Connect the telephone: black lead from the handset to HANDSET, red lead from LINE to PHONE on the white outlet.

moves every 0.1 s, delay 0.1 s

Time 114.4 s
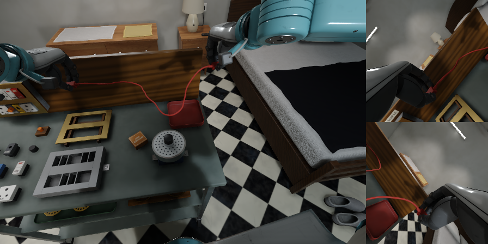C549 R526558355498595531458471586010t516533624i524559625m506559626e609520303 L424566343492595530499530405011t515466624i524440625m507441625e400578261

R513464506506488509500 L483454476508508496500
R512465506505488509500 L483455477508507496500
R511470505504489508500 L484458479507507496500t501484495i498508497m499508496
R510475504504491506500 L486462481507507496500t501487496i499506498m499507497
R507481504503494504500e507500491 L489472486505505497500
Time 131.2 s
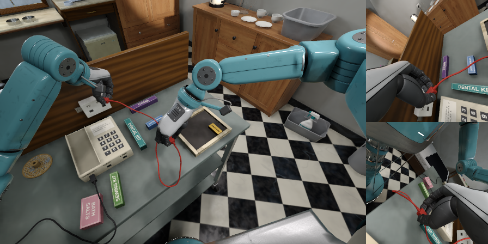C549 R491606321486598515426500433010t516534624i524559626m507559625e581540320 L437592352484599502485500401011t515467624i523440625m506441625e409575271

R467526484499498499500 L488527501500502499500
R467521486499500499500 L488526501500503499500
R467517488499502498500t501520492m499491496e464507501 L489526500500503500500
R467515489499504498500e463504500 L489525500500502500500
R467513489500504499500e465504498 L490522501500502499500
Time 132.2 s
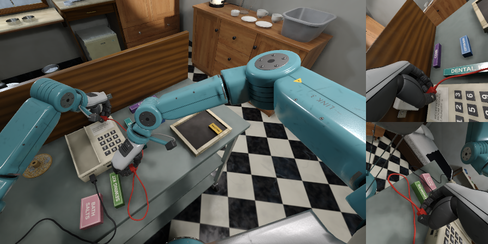C549 R461625308492599513424502434010t516534624i524559626m507559626e547550321 L428614353486599503478500402011t515467624i523440625m506441625e405583262

hold
R499500502 L500502500
R493502509 L500511499500501500500
R487504515499499500500 L500520498
R487507515 L499520498
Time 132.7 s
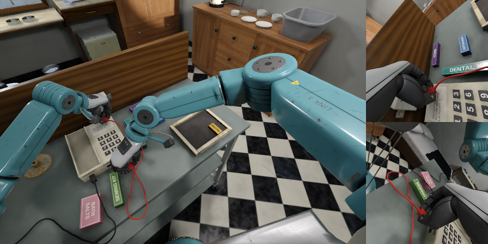C549 R459625310492599513424502434010t516534624i524559626m507559626e546551320 L428617352486599503477500403011t515467624i523440625m506441625e405584261

R491509511 L499515499499500500500
R495510507 L500512499
R497511504 L501510499499500500500
L500509498t500485495i500506498
R499503501 Lt500483494i500507498m500507497
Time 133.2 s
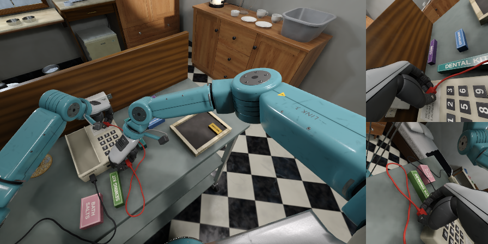C549 R455630315492599512425501434010t516534624i524559626m507559626e541558318 L427622352486599503478500403011t515467624i523441625m506442624e406586260

L500509498t501481494i500508498m500508497
Lt501480493
R500500501 Li499508497
R499499503
R499499504
R498500503
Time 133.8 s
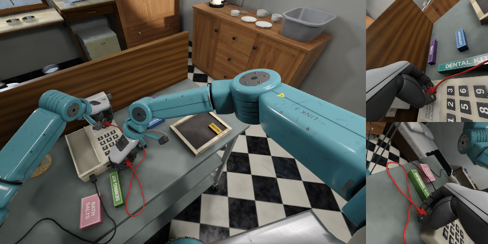C549 R455630315492599512425502434010t516534624i524559626m507559626e541558318 L427622352486599504478500403011t515467624i523441625m506442625e406586260

R498500503
R497500504 L501510498
R497500504
R497500503 L501511497
R497500504 L501512497
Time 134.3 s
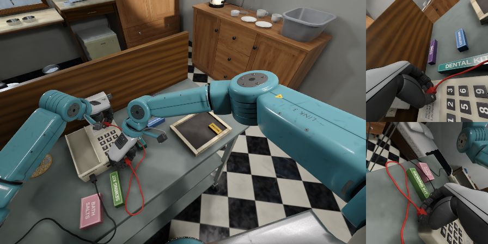C549 R454630317492599512425502434010t516534624i524560626m507559626e540558317 L427622352486599504478501403011t515467624i523441624m506442625e406586260

L501512497497501500500
Lt502480493m499509496
hold
hold
R500500505496500506500 L501513497
R500500507493500510500t499519493i499489495e513514499 L501513496
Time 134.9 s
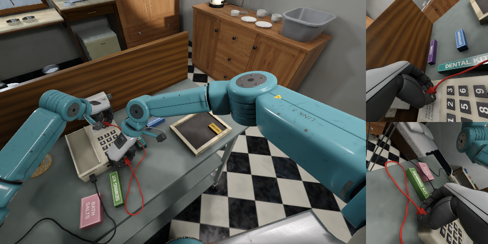C549 R453630317492599512425501434010t517534624i524560626m507559626e539559317 L427622353486599503477500403011t515467624i523441624m506442624e406586260

L501515496
R498500506501500500500 L501516496
R496501504504501496500 L501516495
R496501504506501494500 L501517495496500501500
R496500504506500493500
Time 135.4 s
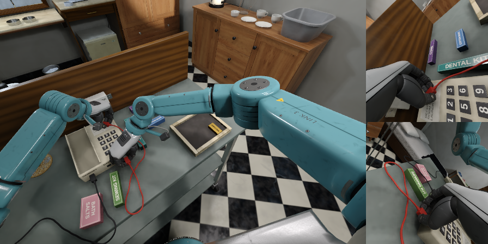C549 R453630318486599507425495434010t517534624i525560625m507559626e541561317 L427622353486599504477501403010t515467624i523441624m506442624e406586260

R497500503506500492500
R497501503506501492500
R497501503505500494500
R498500505501500499500
R499500506498500504500 L501518495496501500500
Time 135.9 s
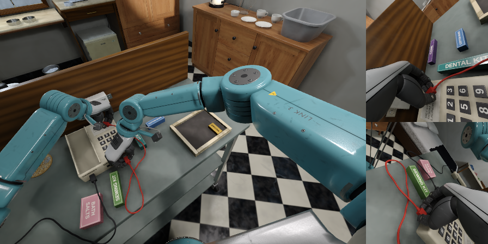C549 R453630318499599517426511434010t517533624i525559625m507558625e534555317 L427622353486599504478500402010t515467624i523441624m506442624e406586260

R499500507496501506500 L501519494
R498500507497501506500
R498500507498500504500
R498500506
hold
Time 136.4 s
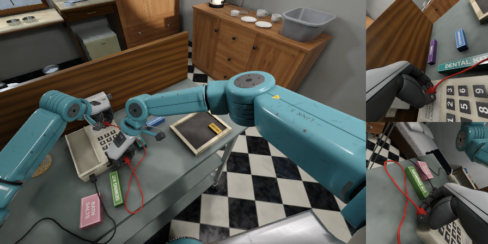C549 R452630318491599512425501434010t518533624i525559625m507558625e538559317 L427622353486599504477501403010t515467624i523441624m506442624e406586260

hold
R499501504t499510497i498495499m499496499 L501516495
R500501502t501500500i500499500m500499500 L501514497497500500500
R501501501t500499500i500501500m500501500 L500512497
R501501500500500499500t500498500i500501500m500502500 L500510497
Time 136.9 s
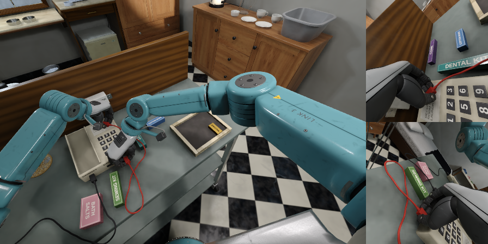C549 R453630318491599512425501434012t518532624i525560625m507559626e539559317 L427622352486599504478501403010t515467624i523441624m506442624e406586260

R502502498t500498500i500502500 L500510498
R503501496501500500500t500498500i500503500m500503500 L500509498
R505502495506502505500t500498500e514491506
R506502494510504510500m500504500e520484509
R507502493511505511500t499499500i499501500e518483508
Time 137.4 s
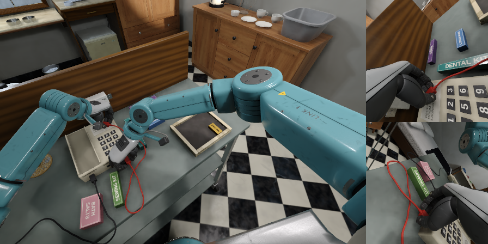C549 R455631316487598518424502435019t517529624i525564625m507563626e542557318 L427622352486599503478500403011t515467624i523441624m506442624e406586260

R506502492510504509500t498500500e514487506
R504502493508503508500e511495503 L500509498499501500500
R502501496505502505500
hold
hold
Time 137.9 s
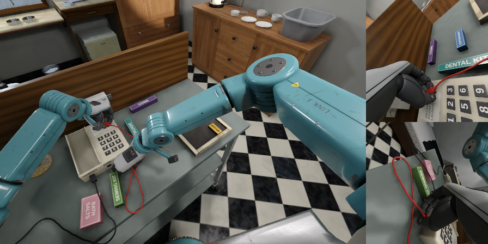C549 R457631313475591533420500440021t516529624i524564625m507565626e549552321 L427622352486599504477500403011t515467624i523441624m506442624e406586260

L501509498498500500500
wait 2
Rt503502500i498499500m498503499
Rt502509500i498495500m498506499
Ri498495500
Rt501510499i499495499m499506500
Rt501508499i499493499
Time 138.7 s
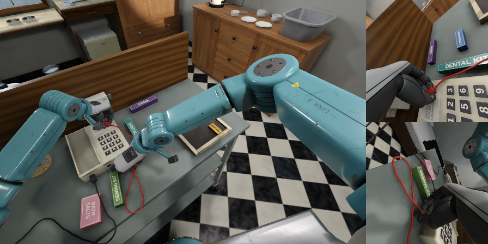C549 R457631314476591533420500440015t518535625i522561625m505570625e549552321 L427622352486599503477500403010t515467624i523441624m506442624e406586260

Ri499493498
Ri499494498
Rt501506498i499492498
Rt502508497
Rt502509497
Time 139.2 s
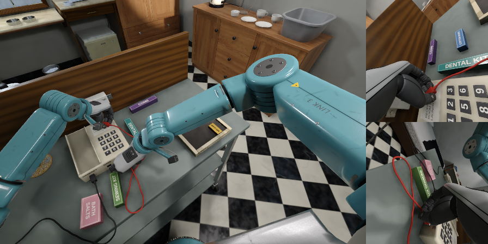C549 R457631313476591533420500440010t518540624i521556625m504573625e549552321 L427622352486599503477500403010t515467624i523441624m506442624e406586260

Rt502511496i499491496
Rt502513496i499490496
Rt502514495
hold
R499501501
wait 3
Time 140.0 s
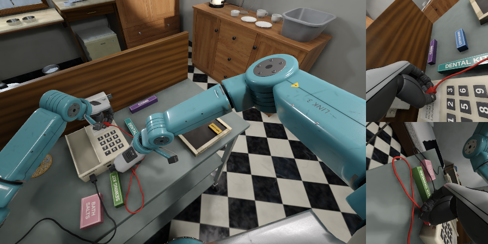C549 R456631313476591533420500440009t518540624i521555625m504573625e549552321 L427622352486599503477500403010t515467624i523441624m506442624e406586260

R497500504 L501510497
R495500507 L501512497
R494499510 L501517495497500500500
R493498514501501501500t500504498 L502522493495501501500
R491498517t498505498i499490496 L503523493
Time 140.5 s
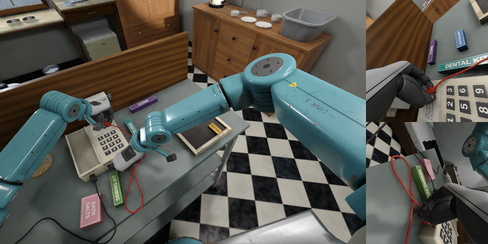C549 R455631315476592532420500440009t521541624i521557625m504573625e547552321 L427623353486599504478501403010t515467624i523441624m506442624e406586260

R490499518502502502500t494506497 L503524492
R490498519503503502500t492508497 L504525491
R491497519503505502500t491511496 L504525491
R491496519502508502500t490515495i499493497
R491497518502511502500
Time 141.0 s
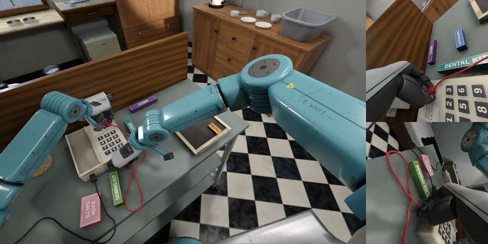C549 R453631317477591534417500444010t524540624i523556625m504573625e545552321 L427623353485599505478501403011t514466624i522440624m506441625e406586260

R490497517502513502500
R491497516503512502500
R494498513502503501500 L503525493
R497499508501493500500 L501523494
R499500503501487500500 L500517496495501499500
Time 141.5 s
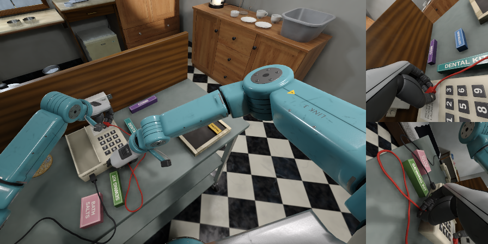C549 R454631317481592536412500453010t522540624i523557625m504573625e548557320 L427623353485599505478501403010t514466624i522440624m506441625e406586260

R501500500501487500500t498513495e496486502 L500512498497500499500
R500500500500492500500 L500511498
hold
R499500500500499501500t499512496 L500511498
Ri499492497
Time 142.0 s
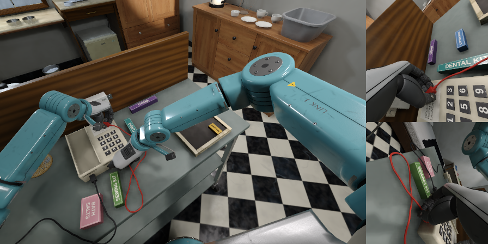C549 R455631316476591533420500441009t521541624i522557625m504573625e546552321 L427623352486599504478501403010t515466624i523441624m506441624e406586260

Ri499493497
R499500500t495495499i502506500m502490500 L500510498
Rt492479500i503513500m502496500 L501508498
R500500499t491476499i503515500m502497500 L501505499
Rt492478499i501509500 L501502499499501500500
R501501499500500499500t498494500i500501500 L501499500
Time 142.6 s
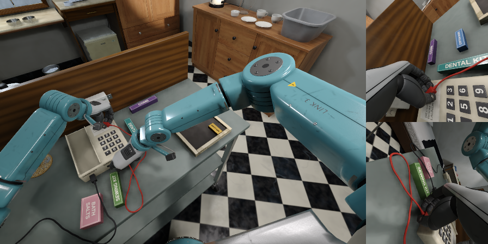C549 R455631316475591533420500440026t515527624i524568625m506568625e547552321 L427622352486599503478500403010t515466624i523440624m506441625e406586260

R501498498t502503501 L500493500500500500500
R502495498t503507501 L500487501501501500500t502484495i499508498m500508497
R503490498 L502482502501506500500t501487496i499506498m500507497
R502485497 L504481503501512501500
R501481498499500499500 L505484504502519501500
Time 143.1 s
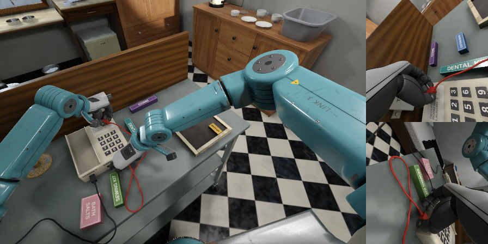C549 R456629315476591533420500440030t515524624i524569625m507569625e548550321 L428618352486599504473500404011t515467624i524440625m506441625e405584260

R501477499498500499500 L506490504502524502500
R500471499497500498500 L506492505502526502500
R500466500496500497500 L507492506502527502500t502484495i499507498m499508497
R500466501496500497500e501480501 L507493505502526501500t502482494i498508498m499509496
R499470501496500497500e502484501 L506493504502523501500t502480493i498509497m499510495
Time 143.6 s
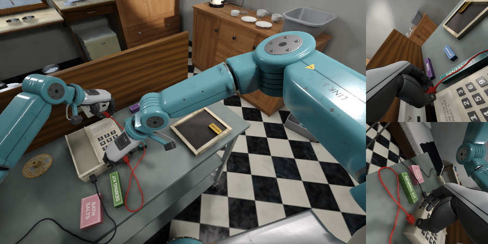C549 R456615314479593529420500440029t515525624i524569625m507569625e550541322 L431611355487598514436502423011t515467624i524440625m506441625e403578264

R499477501497500498500e501489500 L504495503502516501500t502481493
R500485501498500499500e501494500 L503497502501510501500t502484494i499508497m500509496
R500492500e500497500 L502498502501505500500t501487496i499507498m500507497
R500499499 L501501500500502500500
Li499506498
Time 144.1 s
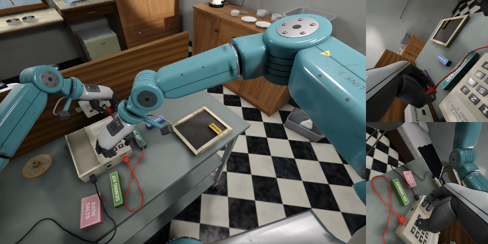C549 R456604314481595525420500440029t515525624i524569625m507569625e551536322 L434609357490598520418503443011t515467624i523440625m506441625e405575268

hold
L500500500
hold
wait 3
L492501509497501500500
L485503516495503499500
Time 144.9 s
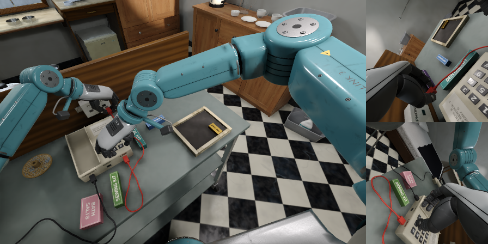C549 R456603314481595525420500440029t515525624i524569625m507569625e551535322 L433609357490598519417503444011t515467624i523440625m506441625e405575268

L487505516495503499500t501485495i499507497
L491507511496502499500t501483494i499508497m500508496
L494509506t502481493i499509497m499509496
L497510503t501484495i499508498m499508497
L499508501t501487496i499506498m499507497
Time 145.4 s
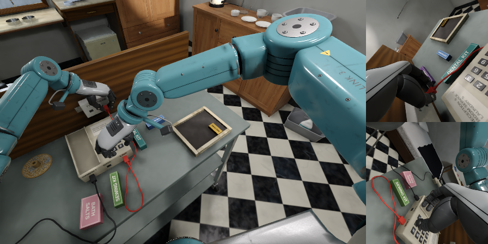C549 R456603314481595525420500440029t515525624i524569625m507569625e551535322 L428612363492599512415500447011t515467624i523440625m507441625e411567277

L500503501
Lm500507497
hold
hold
L498499501501500500500
L497499502501501499500
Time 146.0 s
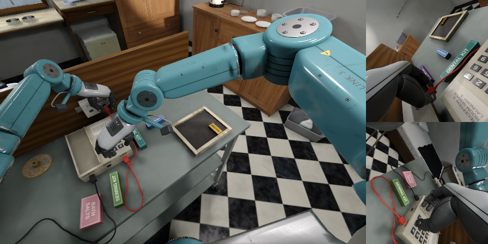C549 R456603314481595525420500440029t515525624i524569625m507569625e551535322 L428614364492599513415500447011t515467624i523440625m506441625e412567277

L497500502
L498500502
L498499502
L498499503
L498500503
